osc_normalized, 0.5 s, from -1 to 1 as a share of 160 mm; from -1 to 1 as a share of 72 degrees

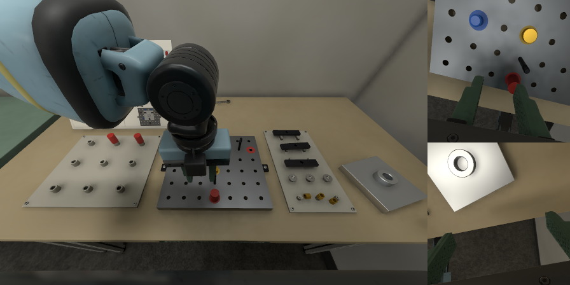R 321 -523 135, 0 1 -100, 0 -100 -1, 110. L 372 28 98, 0 0 -100, 3 -100 0, 38. Base. Head 0 48. Camera 214 -1 384, 67 0 -74, 0 -100 0

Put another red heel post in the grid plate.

[0.000, 0.000, 0.000, 0.000, 0.000, 0.000, -1.00, 0.373, 0.654, 0.012, -0.002, 0.005, 0.131, 0.31, 0.000, 0.000, 0.000, 0.000, 0.000]
